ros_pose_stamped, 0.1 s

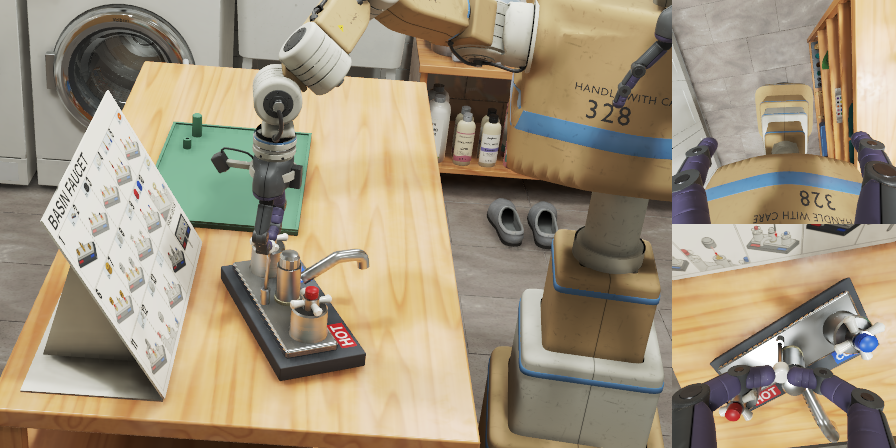R 431 -549 994, 0 0 -100, -100 7 0, 9, tips 0 -16 130, 0 10 131. L 284 -8 1226, 0 0 -100, 0 -100 0, 126, tips 0 75 146, 0 -74 147. Base. Camera 1808 -321 1810, -87 -9 -48, -14 99 8
right_pose: {position: {x: 0.4311, y: -0.5493, z: 0.9936}, orientation: {x: -0.682, y: 0.732, z: -0.001, w: 0.002}}
right_gripper: {position: 0.0094}
right_thumb: {thumb_x: 0.0000, thumb_y: -0.0157, thumb_z: 0.1302}
right_index: {index_x: 0.0000, index_y: 0.0103, index_z: 0.1306}
left_pose: {position: {x: 0.2838, y: -0.0079, z: 1.2258}, orientation: {x: -1.000, y: 0.000, z: 0.001, w: 0.001}}
left_gripper: {position: 0.1261}
left_thumb: {thumb_x: 0.0000, thumb_y: 0.0746, thumb_z: 0.1460}
left_index: {index_x: 0.0000, index_y: -0.0740, index_z: 0.1465}
base: {forward: 0.0000, left: 0.0000, turn_left: 0.000}

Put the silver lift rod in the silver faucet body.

right_pose: {position: {x: 0.4330, y: -0.5496, z: 0.9888}, orientation: {x: -0.682, y: 0.732, z: -0.001, w: 0.002}}
right_gripper: {position: 0.0000}
right_thumb: {thumb_x: 0.0000, thumb_y: -0.0073, thumb_z: 0.1257}
right_index: {index_x: 0.0000, index_y: -0.0011, index_z: 0.1238}
left_pose: {position: {x: 0.2839, y: -0.0077, z: 1.2258}, orientation: {x: -1.000, y: 0.000, z: 0.001, w: 0.001}}
base: {forward: 0.0001, left: 0.0000, turn_left: 0.000}
